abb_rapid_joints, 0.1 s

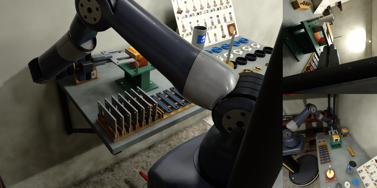R joints -28 70 59 -68 108 43, 571 46 155, 0 -100 -9, 0 -9 100, 5. Torso joints 525. Base. Camera -153 405 566, 67 -47 -58, -56 -83 1
MoveAbsJ [-27.6,69.8,58.5,-67.9,108.0,43.4], vmax, fine, tool0;
g_MoveTo 4.6;
Set_torso [524.6];
Set_base [0.0,0.0,0.0];

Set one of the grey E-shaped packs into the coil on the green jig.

MoveAbsJ [-27.2,73.4,55.3,-71.9,110.2,42.6], vmax, fine, tool0;
g_MoveTo 0.2;
Set_base [-0.1,-0.3,0.0];
